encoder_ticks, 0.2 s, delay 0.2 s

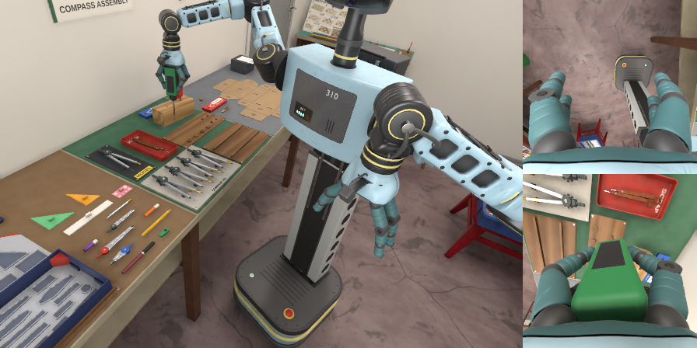R joints 52 133 -67 110 113 -76 37, 220 -578 227, 1 3 -100, 54 -84 -2, 36, tips 19 -24 130, 19 28 131, -19 5 125, -19 -16 128. L joints 92 72 -62 120 106 -115 142, 369 289 332, 1 0 -100, 0 -100 0, 112, tips 19 66 131, 19 -66 131, -19 -66 131, -19 66 131. Torso joints 721. Base. Camera 786 421 731, -59 -52 -62, -72 68 11
2643,3556,1284,3296,3339,1185,2464,36,19,-24,130,19,28,131,-19,5,125,-19,-16,128,3090,2866,1344,3418,3257,744,3665,112,19,66,131,19,-66,131,-19,-66,131,-19,66,131,721,0,0,2048

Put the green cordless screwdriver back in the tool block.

2616,3477,1233,2977,3365,1158,2456,21,19,1,120,19,-13,112,-19,-9,117,-19,11,113,3089,2867,1343,3418,3256,744,3664,112,19,66,131,19,-66,131,-19,-66,131,-19,66,131,721,0,0,2048
